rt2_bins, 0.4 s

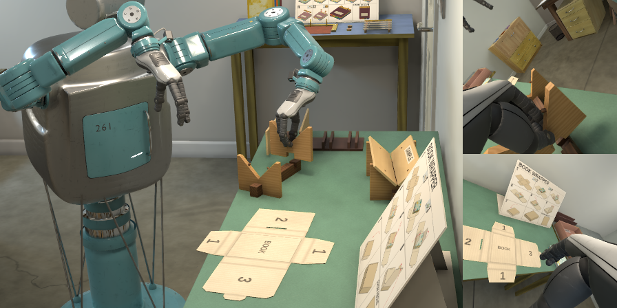R 585 -59 276, 0 0 -100, 100 0 0, 96, tips 15 -12 123, 21 106 124, 4 106 125. L 501 331 90, 0 -3 -100, -25 97 -3, 5, tips 16 -35 124, 19 -56 126, 5 -56 125. Base. Camera 2028 -837 777, -79 51 -35, 56 83 -6

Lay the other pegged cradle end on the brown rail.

0 128 128 128 128 128 128 0 128 128 128 128 128 128 128 128 128 128 128 121 128 128 120 255 128 128 128 128 128 128 128 128 128 128 128 128
